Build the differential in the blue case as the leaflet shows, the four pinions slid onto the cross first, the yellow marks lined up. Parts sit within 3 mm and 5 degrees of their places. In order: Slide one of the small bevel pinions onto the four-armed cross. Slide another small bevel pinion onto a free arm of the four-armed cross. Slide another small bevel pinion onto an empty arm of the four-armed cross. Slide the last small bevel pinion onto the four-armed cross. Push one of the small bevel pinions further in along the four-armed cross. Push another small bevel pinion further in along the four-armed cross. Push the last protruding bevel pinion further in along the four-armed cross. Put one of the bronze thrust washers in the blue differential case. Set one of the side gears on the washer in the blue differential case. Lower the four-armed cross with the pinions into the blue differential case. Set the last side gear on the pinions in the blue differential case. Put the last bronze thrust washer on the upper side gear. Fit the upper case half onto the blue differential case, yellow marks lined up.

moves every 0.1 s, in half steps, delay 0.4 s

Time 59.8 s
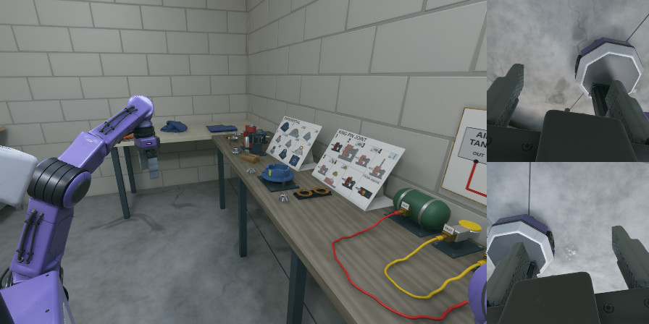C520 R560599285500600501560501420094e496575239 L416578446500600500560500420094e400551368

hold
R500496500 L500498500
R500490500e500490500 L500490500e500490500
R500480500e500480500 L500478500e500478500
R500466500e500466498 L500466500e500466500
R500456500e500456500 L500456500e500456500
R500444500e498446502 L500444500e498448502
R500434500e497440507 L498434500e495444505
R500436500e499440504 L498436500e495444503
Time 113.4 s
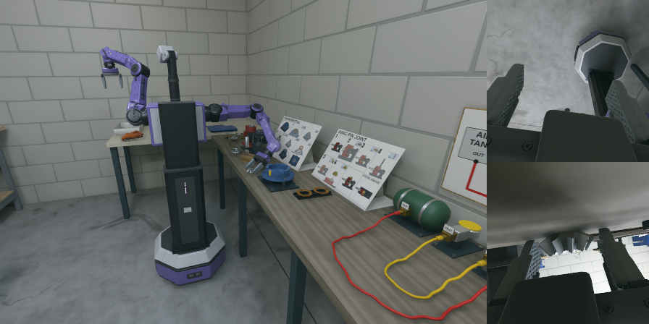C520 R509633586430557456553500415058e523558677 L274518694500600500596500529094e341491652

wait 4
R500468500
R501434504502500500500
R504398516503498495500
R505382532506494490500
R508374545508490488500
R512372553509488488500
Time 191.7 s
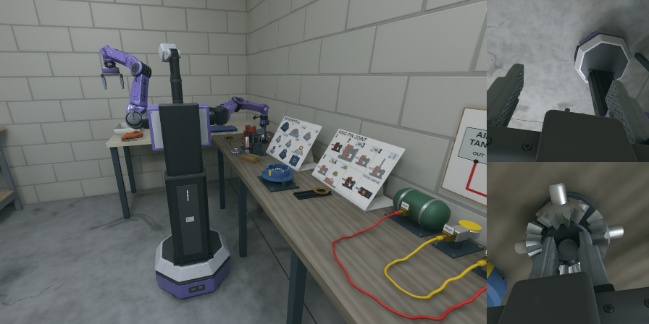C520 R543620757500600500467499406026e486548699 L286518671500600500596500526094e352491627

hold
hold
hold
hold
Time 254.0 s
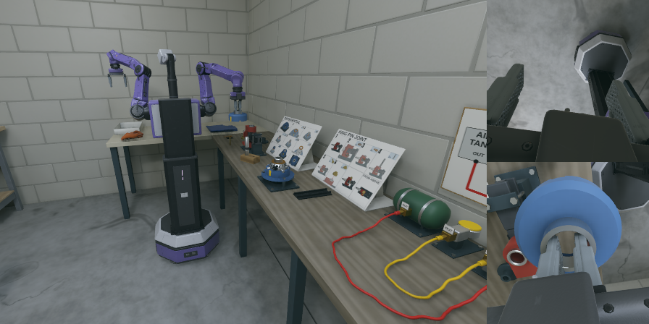C520 R491558669500600499404500473016e428487723 L259518745500600500596500529094e325491702

B492500500
B493500500
B495500500
B497500500
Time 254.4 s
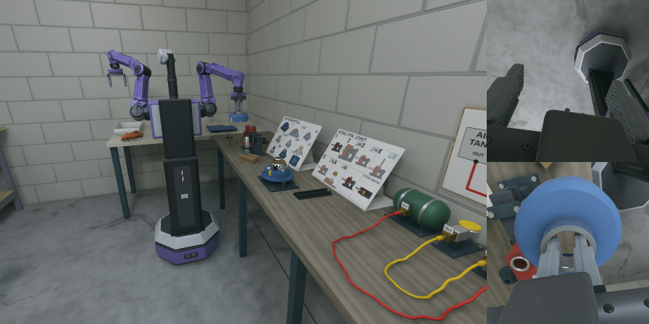C520 R493558665500600499404500473016e429487719 L260518740500600500596500529094e326491698

hold
B499500500
B498500500
B497500500
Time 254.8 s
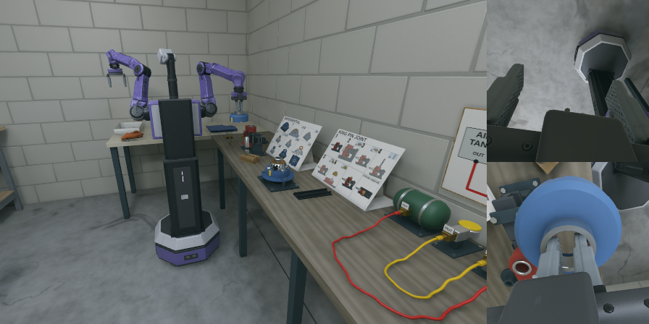C520 R493558662500600499404500473016e430487716 L261518738500600500596500529094e327491695

B496500500
B494500499
B493500499
B492500500
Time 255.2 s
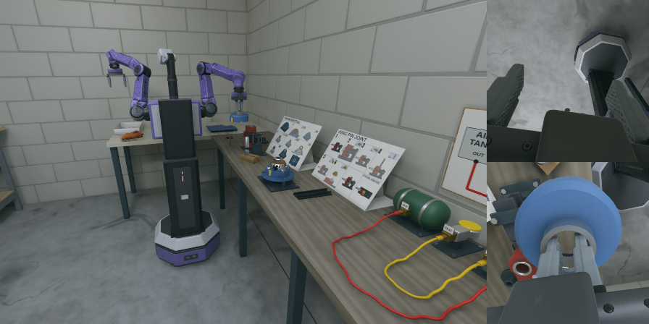C520 R494558662500600499404500473016e430487716 L261518737500600500596500529094e327491695

B491500500
B490500500
B489500500
B489500500
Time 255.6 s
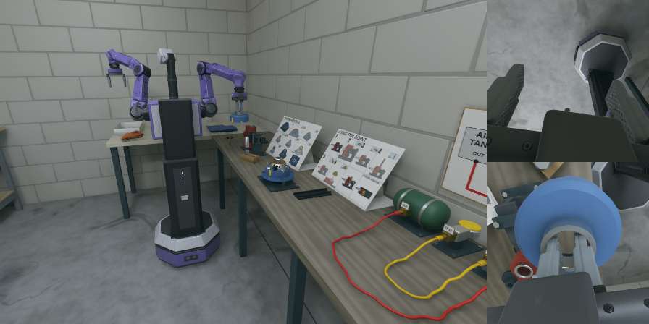C520 R494558659500600499404500473016e431487713 L262518735500600500596500529094e328492693

B489500500
B490500500
B491500500
B491500500
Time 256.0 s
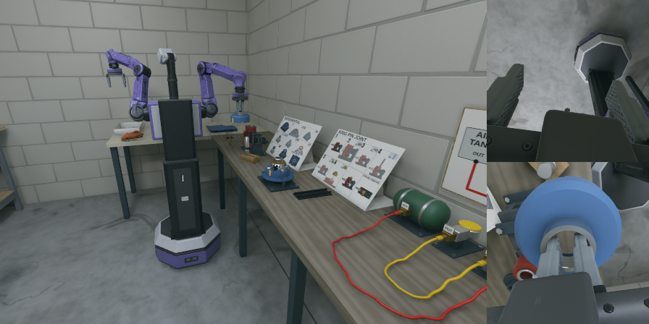C520 R495558655500600499404500473016e432487710 L263518731500600500596500529094e329491689

B492500500
B493500500
B494500500
B495500500
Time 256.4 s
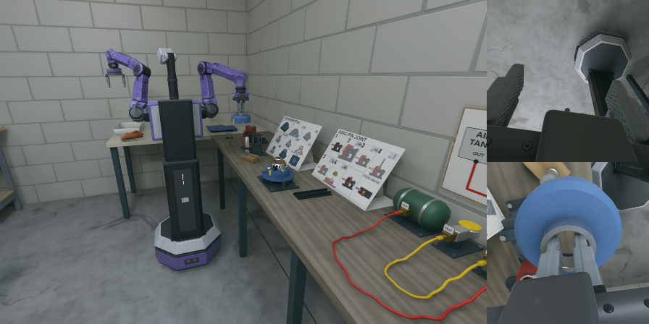C520 R497558651500600499404500473016e434487705 L264518727500600500596500529094e330491685

hold
hold
B499500500
B498500500
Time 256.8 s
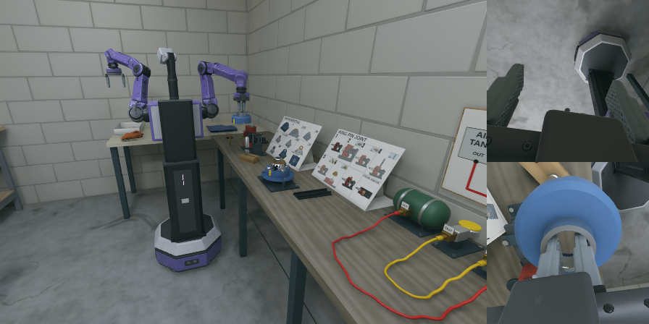C520 R498558648500600499404500473016e435487702 L265518724500600500596500529094e331491682

B496500500
B495500500
B493500500
B492500500
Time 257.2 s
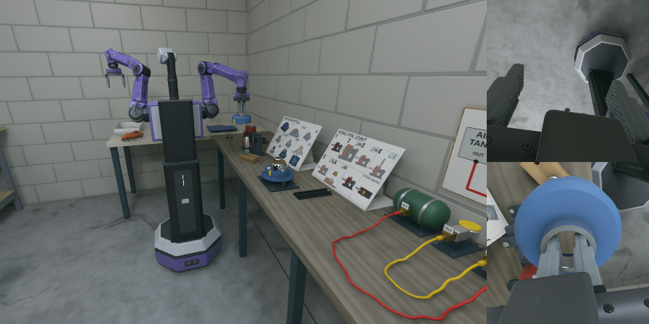C520 R498558648500600499404500473016e435487702 L265518723500600500596500529094e331491681

B491500500
B491500500
B490500500
B489500500
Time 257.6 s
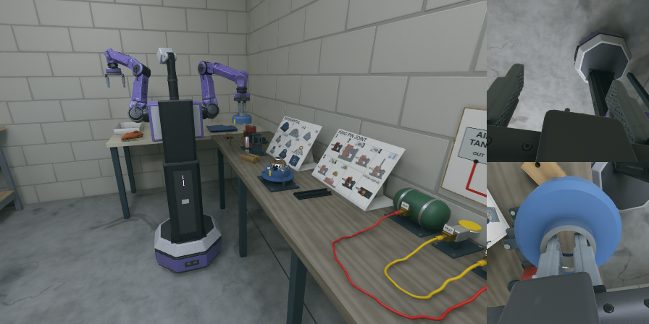C520 R498558645500600499404500473016e435487700 L266518721500600500596500529094e332491679

B489500500
B490500500
B490500500
B491500500
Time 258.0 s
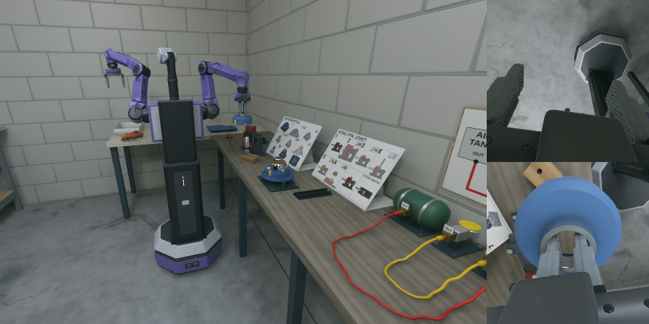C520 R499558642500600499404500473016e436487696 L267518718500600500596500529094e333491675

B492500500
B493500500
B494500500
B495500500
